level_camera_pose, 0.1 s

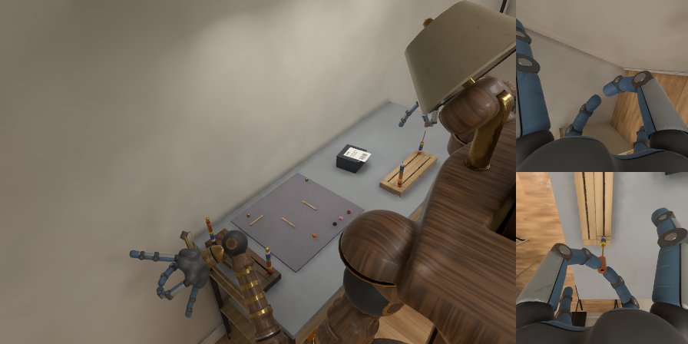R 703 960 1445, -1 100 -1, 5 1 100, 11, tips 0 -15 162, 116 0 177, 0 16 163, -115 0 177. L -410 957 637, -90 36 -26, -16 28 95, 12, tips 0 16 163, 144 0 159, 0 -16 163, -143 0 160. Base. Camera 2023, -6 63 77, 100 10 0
R676740611499600499505501600011t500500500i500500500m500500500r500500500 L398739409410536474484528595012t500500500i500500500m500500500r500500500 B500500500

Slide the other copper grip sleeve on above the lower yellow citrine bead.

R678740613500600500504500600000t500504497m500493495r500500501 Li502500498m500500499r496500496
